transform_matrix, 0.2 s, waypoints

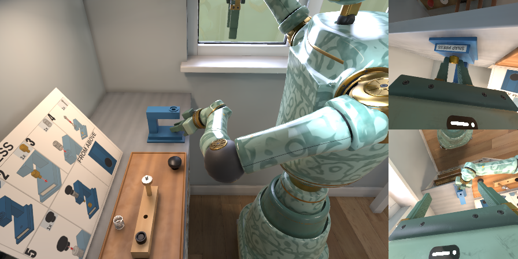R 341 -87 407, 0 0 -100, 0 100 0, 110. L 520 -73 43, 75 -34 -57, 42 91 1, 20. Base. Camera 397 641 589, 5 -79 -61, -100 -7 1
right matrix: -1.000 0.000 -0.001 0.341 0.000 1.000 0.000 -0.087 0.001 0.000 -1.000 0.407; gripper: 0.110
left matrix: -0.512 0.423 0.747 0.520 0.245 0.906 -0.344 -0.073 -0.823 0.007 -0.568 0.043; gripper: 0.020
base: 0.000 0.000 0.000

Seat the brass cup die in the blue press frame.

right matrix: -1.000 0.000 -0.001 0.341 0.000 1.000 0.000 -0.087 0.001 0.000 -1.000 0.408
left matrix: -0.514 0.423 0.746 0.520 0.254 0.906 -0.338 -0.073 -0.819 0.016 -0.574 0.039; gripper: 0.035
base: 0.000 0.000 -0.001
